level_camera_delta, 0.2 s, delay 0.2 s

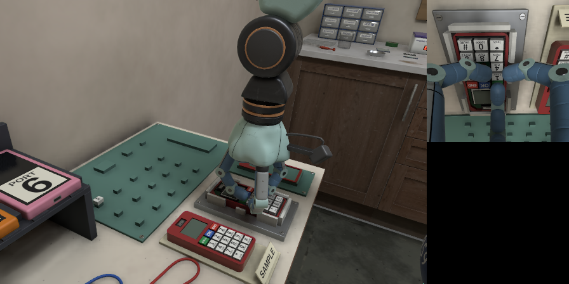R 83 322 411, 2 100 -2, -84 0 -54, 15, tips 0 -16 133, 13 7 133, -13 8 133. Base. Camera 345, 3 46 89, 100 -6 0

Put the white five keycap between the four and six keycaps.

R477492500500495500505t500499500i502502500m498502500 B500500500
